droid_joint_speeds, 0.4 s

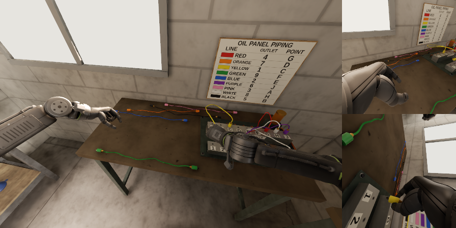R joints 62 65 -83 132 15 -58 18, 497 -204 109, 57 -39 -72, 59 81 4, 4, tips 14 28 104, 13 53 105, 6 38 53, -9 36 47, -18 35 43. L joints 57 70 -57 102 108 -51 18, 510 237 177, -21 -60 -77, -96 27 5, 17, tips 13 -19 104, 13 -60 105, 5 -36 62, -8 -34 56, -18 -33 50. Torso joints 744. Base. Head 0 42. Camera 137 0 571, 74 0 -67, 0 -100 0

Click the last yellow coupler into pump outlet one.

[-0.17, 0.00, -0.05, -0.03, -0.40, 0.08, 0.05, 1.00, 0.000, -0.010, 0.003, -0.002, 0.010, 0.003, 0.000, -0.002, 0.008, 0.001, -0.001, 0.005, 0.001, -0.001, 0.006, 0.00, 0.00, 0.00, 0.00, 0.00, 0.00, 0.00, 0.80, 0.000, 0.000, 0.000, 0.000, 0.000, 0.000, 0.000, 0.000, 0.000, 0.000, 0.000, 0.000, 0.000, 0.000, 0.000, 0.000, 0.000, 0.000, 0.000, 0.00, 0.00]
